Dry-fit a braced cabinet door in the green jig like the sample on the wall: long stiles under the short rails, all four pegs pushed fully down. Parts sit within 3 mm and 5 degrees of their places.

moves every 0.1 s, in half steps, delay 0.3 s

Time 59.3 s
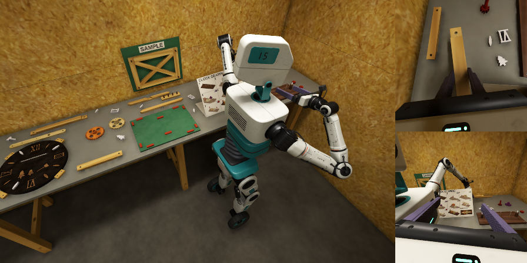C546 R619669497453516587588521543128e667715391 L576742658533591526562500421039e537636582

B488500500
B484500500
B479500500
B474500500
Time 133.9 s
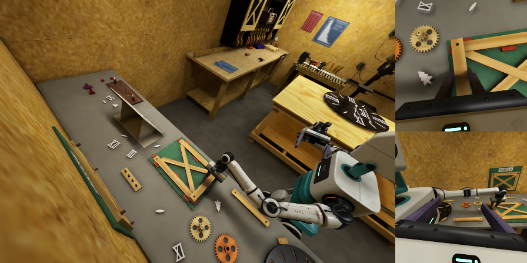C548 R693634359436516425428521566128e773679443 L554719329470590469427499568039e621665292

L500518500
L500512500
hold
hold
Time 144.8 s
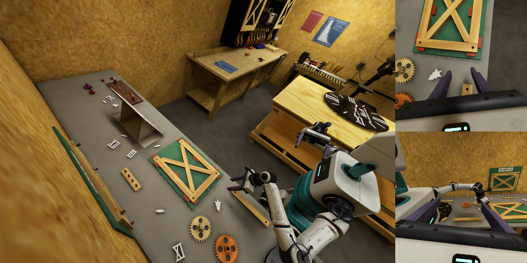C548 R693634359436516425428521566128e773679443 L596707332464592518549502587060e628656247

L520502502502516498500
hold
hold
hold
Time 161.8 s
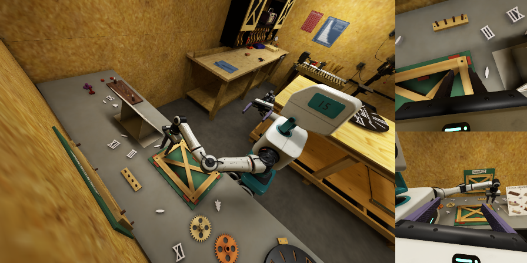C548 R620634420436516425428521566128e701679503 L481707378470592475437500577044e547658336

L448502411498528504500
L450502413498528504497
L448502413498528504500
L448502411500528504496
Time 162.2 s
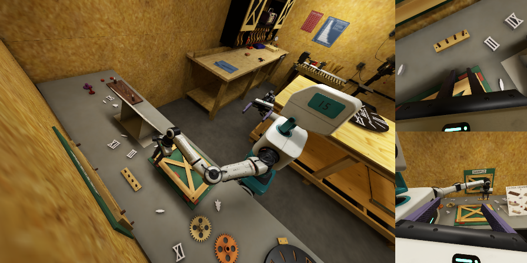C548 R620634420436516425428521566128e701679503 L469708358463591482455499589036e550657320

L450504411500528504500
L452508417498526504500
L467528443498518502500
L483544472498510502500
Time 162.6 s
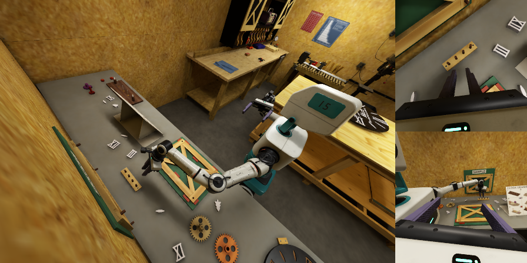C548 R620634420436516425428521566128e701679503 L458708338458590490475499597029e553655311

L492534492
L498512498
hold
hold
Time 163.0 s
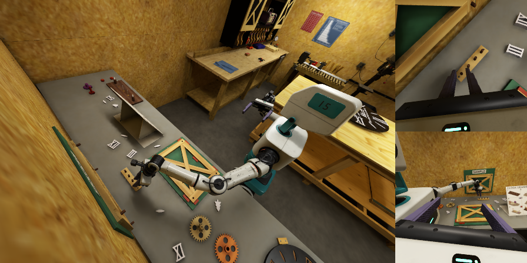C548 R620634420436516425428521566128e701679503 L451713326455589495488499599029e554656310

L500514500
L500528500
L502532502
L502528502
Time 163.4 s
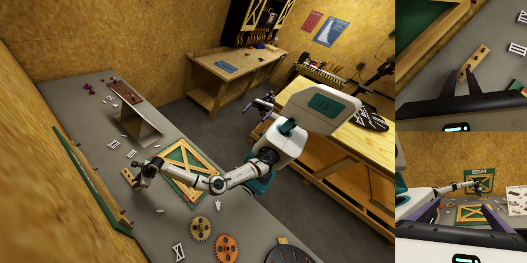C548 R620634420436516425428521566128e701679503 L451716325455589495489500599029e554657310

L500516502
L500506500
hold
L500500500500500500471
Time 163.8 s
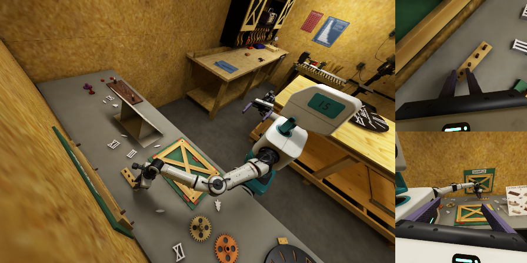C548 R620634420436516425428521566128e701679503 L451722325455589495489500599029e554659310

hold
hold
hold
hold
hold
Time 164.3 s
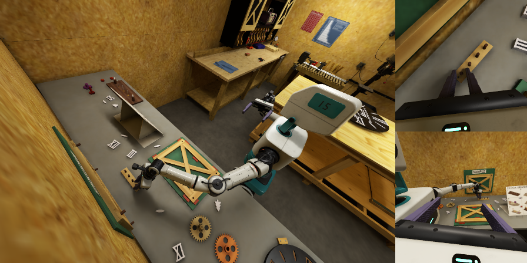C548 R620634420436516425428521566128e701679503 L451722325455589495489500599029e554659310

hold
hold
L500468500
L506436500
L536432493500494500500
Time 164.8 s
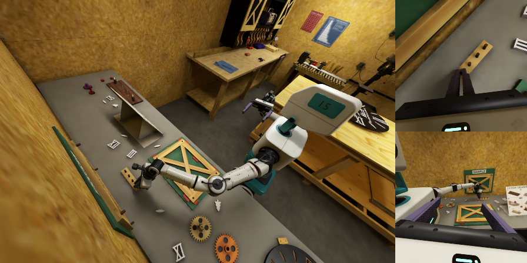C548 R620634420436516425428521566128e701679503 L451722325455589495489500599009e554659310

L566450489500486500500
L586474484502482498500
L598494484502482496500
L604502484500480498500
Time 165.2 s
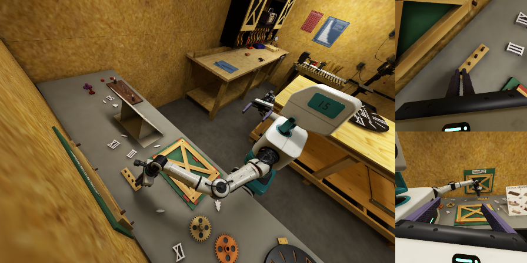C548 R620634420436516425428521566128e701679503 L456711325454589493486500599009e556655306

L606502484500478498500
L606502484502480496500
L604502484502480496500e553468459
L606504484500478498500e553476463
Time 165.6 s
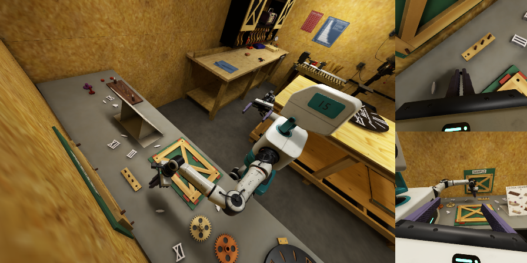C548 R620634420436516425428521566128e701679503 L474708322455588488474500596009e568648289

L606502484500478498500e551476469
L604502484500480496500e553472471
L604502484500480496500
L606502484500478498500
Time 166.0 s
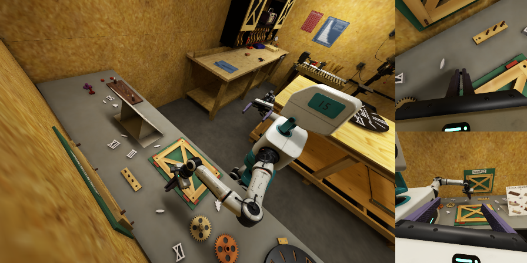C548 R620634420436516425428521566128e701679503 L500708318458588480457499590009e580640280

L606502482500478498500
L600504484500480498500
L588512486500482498500
L556528491
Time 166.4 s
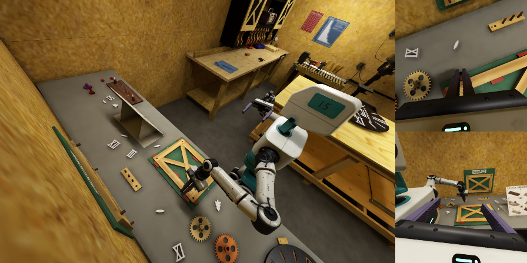C548 R620634420436516425428521566128e701679503 L523708314461589474444499583009e592634274

L524540496502496498500
L506528500502498498500
L500510502
hold
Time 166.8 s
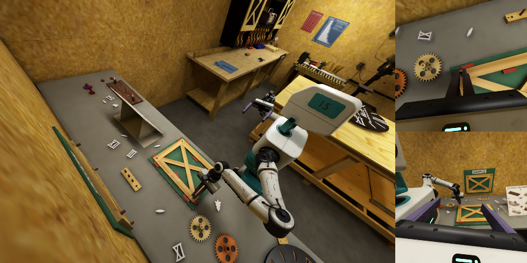C548 R620634420436516425428521566128e701679503 L538712312464589471436500577009e601630272

hold
L500502500
L500506500
L500512500
L500514500
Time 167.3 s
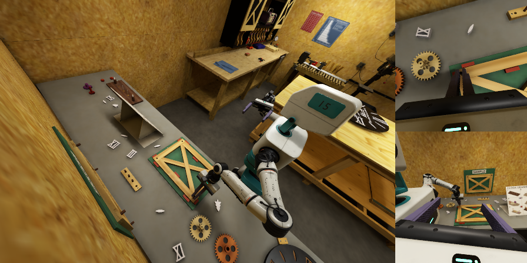C548 R620634420436516425428521566128e701679503 L538715312465589471435499576009e600630272

L500510500
hold
hold
hold
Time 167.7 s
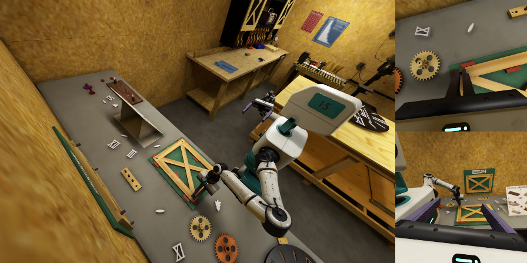C548 R620634420436516425428521566128e701679503 L538716312465589471435499576009e599630272

hold
hold
L500500502
hold
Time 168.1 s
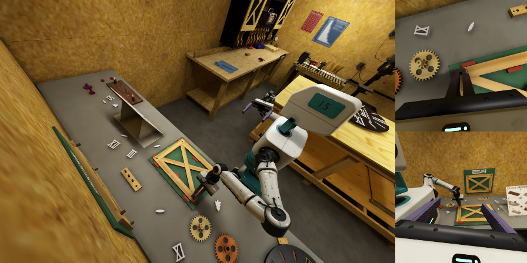C548 R620634420436516425428521566128e701679503 L538717312465589471435500576009e599630272

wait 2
L498500500
L498502502
L498510502
L500514500
L500510500
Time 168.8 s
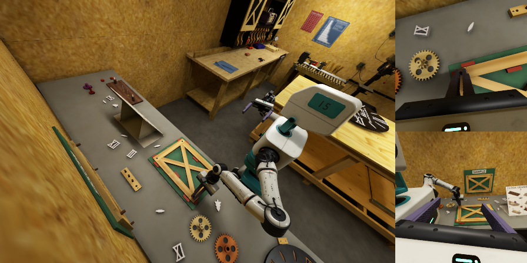C548 R620634420436516425428521566128e701679503 L538717312465589471435499576009e599630272

hold
hold
hold
L500506500
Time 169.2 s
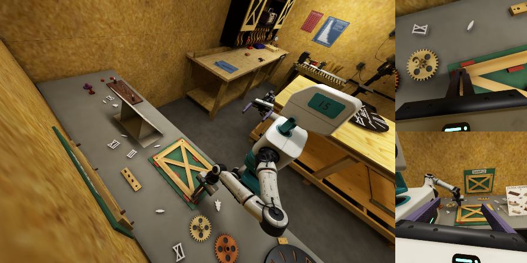C548 R620634420436516425428521566128e701679503 L538720312465589471435499576009e597631273

L500510500
L500508500
hold
hold
L500504500500500498518
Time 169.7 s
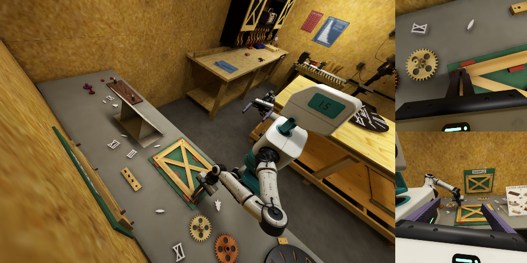C548 R620634420436516425428521566128e701679503 L538720312465589471435499576008e597631273

hold
hold
hold
hold
hold
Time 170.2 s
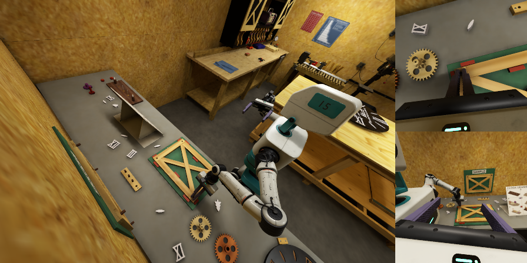C548 R620634420436516425428521566128e701679503 L538721312466589471435500576016e596631273

L498470500e514502494
L490444498500502500500e522498494
L460448499500508500500e506502498
L428466499500514500500e482512504
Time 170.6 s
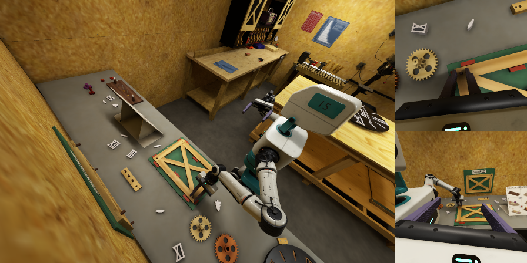C548 R620634420436516425428521566128e701679503 L538720312466589471435500576026e596631273

L408484500500518500500
L404494498500518502500
L402496498500520502500
L402496498500520502500
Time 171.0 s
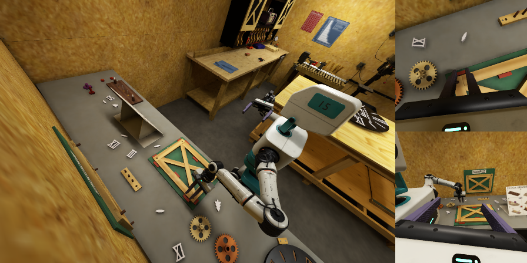C548 R620634420436516425428521566128e701679503 L527710312464589474441500581026e597632272

L402498498500520502500
L402498498500520502500
L402498500500520502500
L402498500500520502500
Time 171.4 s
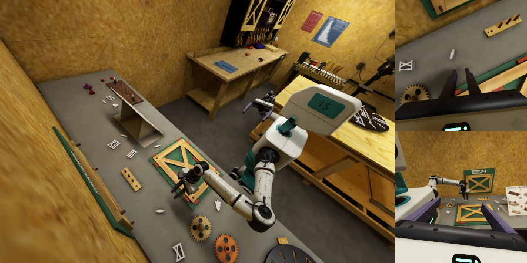C548 R620634420436516425428521566128e701679503 L505710312460590479454500589026e588636276

L402498498498520502500
L404498498498518502500
L410498498500518502500
L422498500500516502500
